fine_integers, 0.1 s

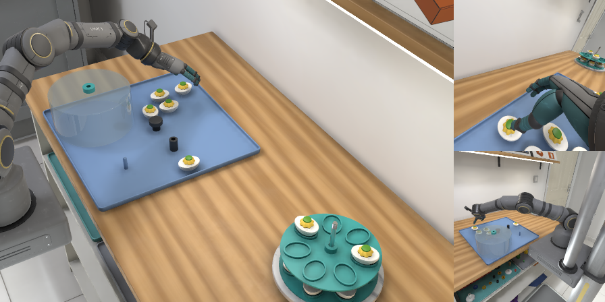R 639 276 80, 52 23 -83, 40 -91 0, 61, tips 13 3 105, 20 76 105, 5 76 106. Base. Camera 12 -1044 1021, 38 67 -64, 87 -50 0
63853,27556,7979,-28313,-5978,-8720,6115,1254,254,10453,2049,7644,10548,549,7616,10552,0,0,0

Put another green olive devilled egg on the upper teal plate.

63988,30494,5823,-28122,-6114,-8929,6153,1264,313,10473,2046,7663,10546,553,7634,10553,-2,22,-1
